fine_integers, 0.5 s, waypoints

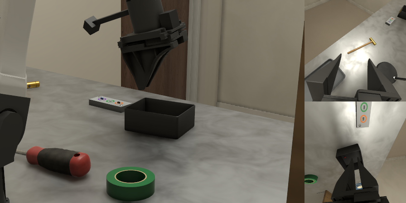R 430 -191 74, 18 -20 -96, 95 29 11, 13. L 369 315 118, 58 -50 -65, -72 -68 -12, 75. Camera -179 -813 291, 69 67 -28, 70 -71 2
43037,-19095,7411,17261,22994,-781,1277,36885,31515,11810,24125,-11132,11834,7500

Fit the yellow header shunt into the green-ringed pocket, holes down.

42026,-23914,6950,22944,20611,-1583,1277,36882,31491,11800,24121,-11137,11827,7500
